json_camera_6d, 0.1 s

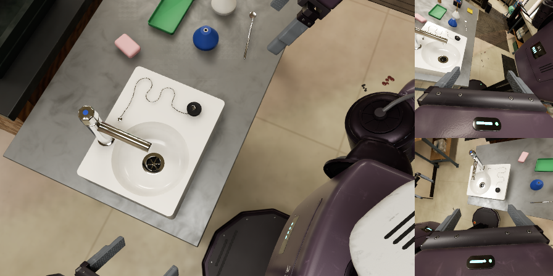R 119 -194 633, -51 45 73, 15 -79 59, 110. L -107 203 629, 56 -45 70, 83 26 -50, 110. Camera 1014, 0 -31 -95
{"right": {"position": [0.119, -0.194, 0.633], "rotation": [-0.845, -0.412, -0.341, 0.146, -0.791, 0.594], "gripper": 0.110}, "left": {"position": [-0.107, 0.203, 0.629], "rotation": [-0.042, -0.856, -0.515, 0.826, 0.260, -0.500], "gripper": 0.110}}

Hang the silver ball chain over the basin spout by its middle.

{"right": {"position": [0.118, -0.194, 0.633], "rotation": [-0.845, -0.412, -0.341, 0.146, -0.791, 0.594], "gripper": 0.110}, "left": {"position": [-0.107, 0.203, 0.629], "rotation": [-0.042, -0.856, -0.515, 0.826, 0.260, -0.500], "gripper": 0.110}}
